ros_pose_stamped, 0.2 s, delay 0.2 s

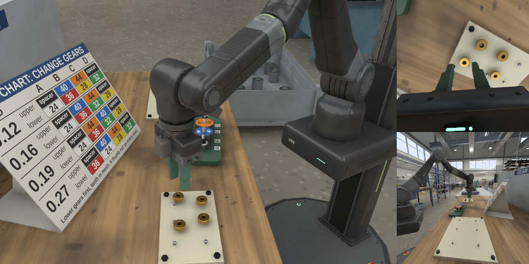R 670 90 69, -1 0 -100, -10 100 0, 34. Camera 924 622 529, -43 -75 -50, -87 49 0
pose: {position: {x: 0.6695, y: 0.0900, z: 0.0688}, orientation: {x: 0.048, y: -0.999, z: 0.001, w: 0.003}}
gripper: {position: 0.0339}

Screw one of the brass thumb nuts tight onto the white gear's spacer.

pose: {position: {x: 0.6723, y: 0.0938, z: 0.0624}, orientation: {x: 0.051, y: -0.999, z: 0.002, w: 0.000}}
